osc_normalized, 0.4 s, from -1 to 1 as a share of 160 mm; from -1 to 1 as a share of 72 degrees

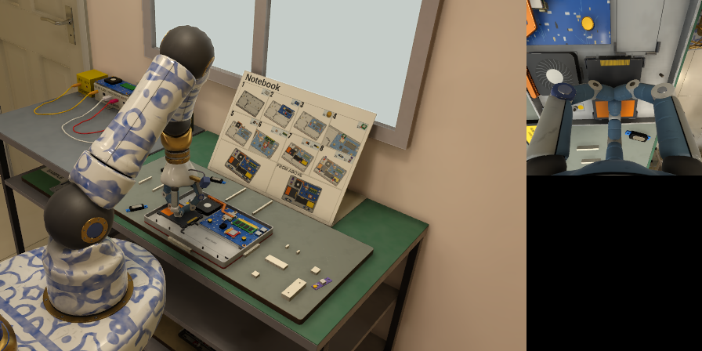R 434 140 32, -4 -11 -99, -86 51 -2, 0, tips 0 -7 131, 6 3 132, -9 6 133. Base. Camera -360 -677 812, 70 50 -50, 61 -79 7

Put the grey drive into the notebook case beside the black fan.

[0.000, 0.000, 0.000, 0.000, 0.000, 0.000, 0.90, 0.000, -0.085, 0.036, 0.088, 0.046, 0.060, -0.116, 0.069, 0.075, 0.000, 0.000, 0.000]
